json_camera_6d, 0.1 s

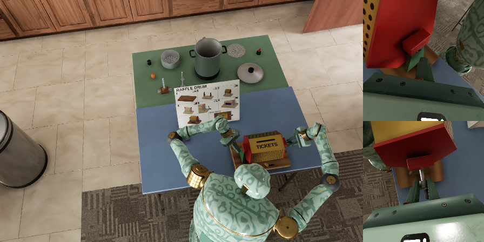R 651 128 1739, -42 37 83, -17 -93 33, 20. L 342 178 1751, 55 79 27, -73 61 -31, 0. Base. Camera 1758, -4 -49 -87
{"right": {"position": [0.651, 0.128, 1.739], "rotation": [-0.890, 0.000, -0.457, -0.169, -0.928, 0.331], "gripper": 0.020}, "left": {"position": [0.342, 0.178, 1.751], "rotation": [0.407, 0.029, -0.913, -0.728, 0.614, -0.305], "gripper": 0.000}, "base": [0.000, 0.000, 0.000]}

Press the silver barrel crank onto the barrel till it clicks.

{"right": {"position": [0.644, 0.129, 1.739], "rotation": [-0.889, 0.000, -0.457, -0.169, -0.929, 0.330], "gripper": 0.000}, "left": {"position": [0.342, 0.178, 1.751], "rotation": [0.407, 0.029, -0.913, -0.728, 0.614, -0.305], "gripper": 0.000}, "base": [0.000, 0.000, 0.000]}
